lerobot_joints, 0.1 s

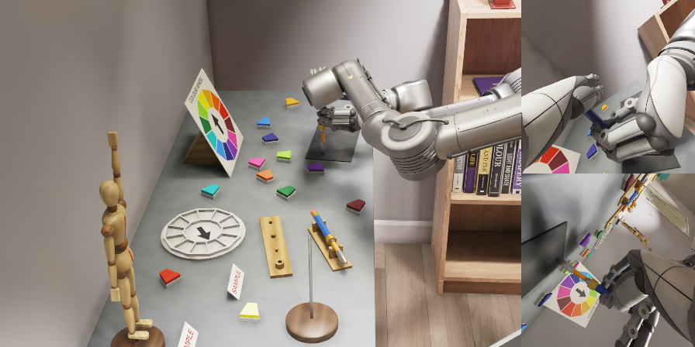R joints 12 31 -35 102 -25 -13 -34, 688 -174 121, 99 -15 -4, 15 99 -6, 8, tips 16 35 134, 25 60 135, 7 59 135, -11 59 131. L joints 65 16 -60 76 86 -35 -26, 683 -199 128, 8 -40 -91, -16 90 -41, 40, tips 30 -104 101, 29 -155 104, 4 -166 110, -19 -156 105. Torso joints 763. Base. Camera 400 1544 1025, 22 -82 -52, -97 -23 -5
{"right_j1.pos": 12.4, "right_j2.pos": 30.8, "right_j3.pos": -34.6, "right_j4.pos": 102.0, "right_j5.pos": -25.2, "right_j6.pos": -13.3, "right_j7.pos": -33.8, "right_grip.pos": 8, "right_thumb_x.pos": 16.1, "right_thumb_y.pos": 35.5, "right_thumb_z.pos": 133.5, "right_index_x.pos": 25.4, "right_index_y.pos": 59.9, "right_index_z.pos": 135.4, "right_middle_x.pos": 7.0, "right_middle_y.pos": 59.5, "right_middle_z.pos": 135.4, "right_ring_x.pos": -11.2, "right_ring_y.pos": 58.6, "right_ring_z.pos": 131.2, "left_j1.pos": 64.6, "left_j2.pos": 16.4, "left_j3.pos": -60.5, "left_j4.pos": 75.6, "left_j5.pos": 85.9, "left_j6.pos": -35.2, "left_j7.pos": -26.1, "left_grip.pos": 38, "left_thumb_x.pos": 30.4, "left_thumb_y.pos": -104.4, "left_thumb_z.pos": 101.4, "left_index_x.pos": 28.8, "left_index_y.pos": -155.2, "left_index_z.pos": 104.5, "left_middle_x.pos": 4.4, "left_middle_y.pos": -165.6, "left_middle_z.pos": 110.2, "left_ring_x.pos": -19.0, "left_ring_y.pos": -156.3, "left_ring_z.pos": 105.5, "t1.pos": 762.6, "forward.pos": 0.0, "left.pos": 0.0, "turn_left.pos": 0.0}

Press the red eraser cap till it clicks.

{"right_j1.pos": 12.4, "right_j2.pos": 30.9, "right_j3.pos": -34.6, "right_j4.pos": 102.0, "right_j5.pos": -25.2, "right_j6.pos": -13.3, "right_j7.pos": -33.8, "right_grip.pos": 0, "right_thumb_x.pos": 15.1, "right_thumb_y.pos": 57.5, "right_thumb_z.pos": 125.5, "right_index_x.pos": 22.5, "right_index_y.pos": 45.6, "right_index_z.pos": 129.5, "right_middle_x.pos": 6.6, "right_middle_y.pos": 54.3, "right_middle_z.pos": 133.1, "right_ring_x.pos": -11.1, "right_ring_y.pos": 54.5, "right_ring_z.pos": 129.2, "left_j1.pos": 64.3, "left_j2.pos": 16.0, "left_j3.pos": -60.5, "left_j4.pos": 74.9, "left_j5.pos": 86.1, "left_j6.pos": -35.1, "left_j7.pos": -27.0, "left_grip.pos": 39, "left_thumb_x.pos": 30.1, "left_thumb_y.pos": -104.5, "left_thumb_z.pos": 101.5, "left_index_x.pos": 28.9, "left_index_y.pos": -154.5, "left_index_z.pos": 104.1, "left_middle_x.pos": 4.2, "left_middle_y.pos": -165.7, "left_middle_z.pos": 110.0, "left_ring_x.pos": -19.0, "left_ring_y.pos": -156.9, "left_ring_z.pos": 105.1, "t1.pos": 762.6, "forward.pos": 0.0, "left.pos": 0.0, "turn_left.pos": 0.0}
